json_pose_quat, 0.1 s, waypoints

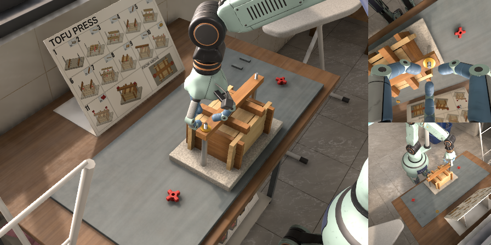R 360 140 183, 0 0 -100, 85 53 0, 36, tips 0 -26 133, 22 13 132, -22 13 132. Base. Camera -28 767 848, 43 -60 -68, -81 -59 1
{"arm": {"position": [0.360, 0.140, 0.183], "rotation": [0.001, 0.483, 0.876, 0.001], "gripper": 0.036, "thumb": [0.000, -0.026, 0.133], "index": [0.022, 0.013, 0.132], "middle": [-0.022, 0.013, 0.132]}, "base": [0.000, 0.000, 0.000]}

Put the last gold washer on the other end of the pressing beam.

{"arm": {"position": [0.379, 0.125, 0.177], "rotation": [0.001, 0.473, 0.881, 0.000], "index": [0.023, 0.012, 0.132], "middle": [-0.023, 0.012, 0.132]}}
